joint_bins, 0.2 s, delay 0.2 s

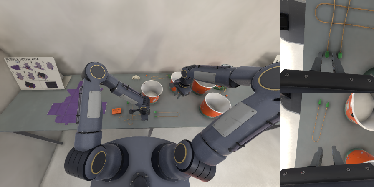R joints 19 26 18 105 -35 55 88, 442 -266 191, 0 0 -100, 93 37 0, 25. L joints -9 67 29 110 -75 46 12, 347 -26 28, 0 0 -100, 99 11 0, 25. Torso joints 574. Base. Head 0 54. Camera 46 -1 777, 58 0 -81, 0 -100 0

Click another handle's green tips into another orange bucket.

128 128 128 128 128 128 128 57 128 128 128 128 128 128 128 0 128 128 128 128 128 128
